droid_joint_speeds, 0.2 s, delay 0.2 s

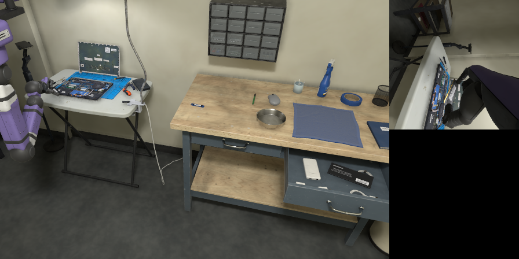R joints -12 -13 141 -13 -63 -44, 414 114 208, 69 -27 -67, 51 84 18, 29, tips 16 15 111, 15 86 110, 7 32 70, -8 29 64, -17 31 56. Torso joints 140. Base. Camera -833 -984 1042, 78 17 -61, 21 -98 0

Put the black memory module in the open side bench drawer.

[-0.02, 0.02, -0.01, 0.03, 0.00, -0.02, 0.85, 0.000, 0.000, 0.000, 0.000, 0.000, 0.000, 0.000, 0.000, 0.000, 0.000, 0.000, 0.000, 0.000, 0.000, 0.000, 0.000, 0.001, -0.046, -0.11]
